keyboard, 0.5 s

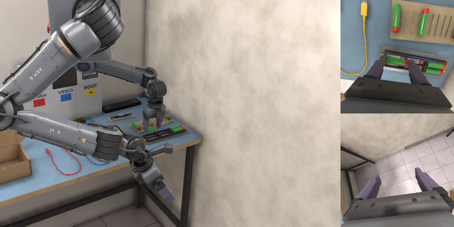R 21 766 992, 48 84 23, 39 3 -92, 94. L -34 909 1633, -8 99 15, 82 -2 58, 64. Base. Camera 969, 3 45 89, 100 -6 0

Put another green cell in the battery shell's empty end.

L> d1 f5 j1 x10
